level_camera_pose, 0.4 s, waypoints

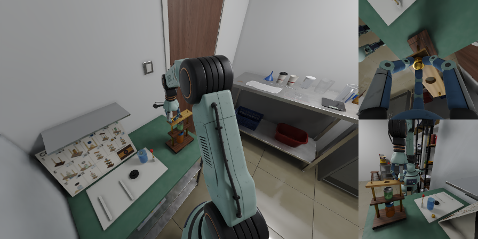R -48 491 588, -1 100 0, 28 0 96, 20, tips 0 -18 146, 16 9 146, -15 10 146. Base. Camera 781, 0 64 77, 100 0 0
R488623397499600500528500596020t500500500i500500500m500500500 B500500500

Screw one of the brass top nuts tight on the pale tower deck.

R488623397499600501591501541006t500515493i482491490m515487490
